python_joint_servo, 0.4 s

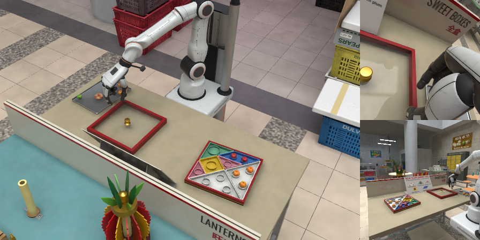R joints 25 -12 126 -4 35 -15, 513 -179 94, 0 2 -100, 92 -38 -1, 26, tips 22 33 177, 22 100 178, 9 62 105, -14 58 93, -30 56 84. Torso joints 342. Base. Camera 1650 963 1348, -63 -41 -66, -56 83 2
arm.servo_j([0.441, -0.206, 2.195, -0.073, 0.603, -0.253])
arm.gripper.move(0.026)
arm.move_thumb(0.022, 0.033, 0.177)
arm.move_index(0.022, 0.100, 0.178)
arm.move_middle(0.009, 0.062, 0.105)
arm.move_ring(-0.014, 0.058, 0.093)
arm.move_little(-0.030, 0.056, 0.084)
torso.move(0.342)
base.move(0.000, 0.000, 0.000)

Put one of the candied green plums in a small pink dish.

arm.servo_j([0.614, -0.034, 2.030, -0.108, 0.577, -0.206])
arm.move_thumb(0.022, 0.034, 0.177)
arm.move_index(0.022, 0.099, 0.178)
arm.move_ring(-0.015, 0.058, 0.093)
